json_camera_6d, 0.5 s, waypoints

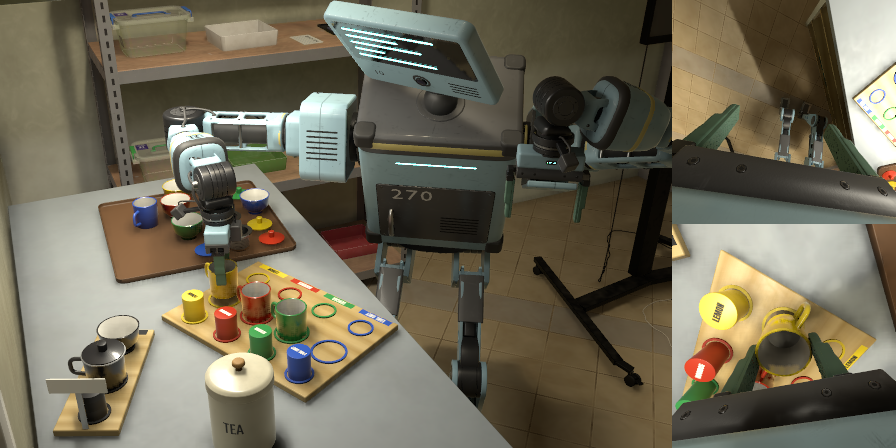R -239 98 1547, 1 88 47, -3 -47 88, 62. L 373 -22 1322, 0 89 46, -98 -8 16, 110. Base. Camera 1654, 0 -89 -46
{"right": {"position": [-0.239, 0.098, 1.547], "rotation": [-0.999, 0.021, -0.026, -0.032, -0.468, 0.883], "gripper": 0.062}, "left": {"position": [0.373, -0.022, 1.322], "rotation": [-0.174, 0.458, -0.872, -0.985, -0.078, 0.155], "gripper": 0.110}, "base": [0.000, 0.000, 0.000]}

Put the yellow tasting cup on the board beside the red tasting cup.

{"right": {"position": [-0.239, 0.111, 1.551], "rotation": [-1.000, 0.010, -0.021, -0.023, -0.468, 0.883], "gripper": 0.052}, "left": {"position": [0.373, -0.021, 1.322], "rotation": [-0.174, 0.458, -0.872, -0.985, -0.078, 0.155], "gripper": 0.110}, "base": [0.000, 0.000, 0.000]}
